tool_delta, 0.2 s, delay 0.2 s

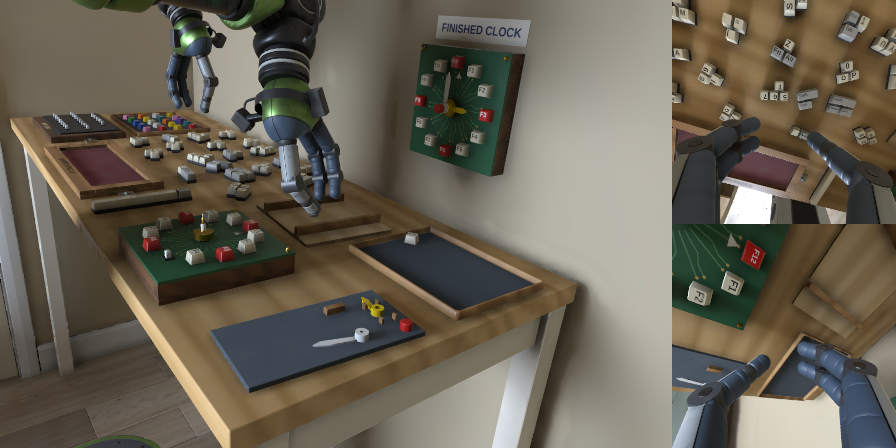R -8 215 638, 34 94 7, 33 -19 93, 29, tips 0 -23 145, 12 23 147, -12 22 147. L -268 174 1046, 1 100 0, 77 -1 -64, 50, tips 0 34 145, 12 -34 146, -12 -33 147. Base. Camera 1129, 2 37 93, 100 -6 0

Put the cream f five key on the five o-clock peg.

R431593560487522411500t500500500i500500500m500500500 L500500500500500500499t500500500m500500500 B500500500
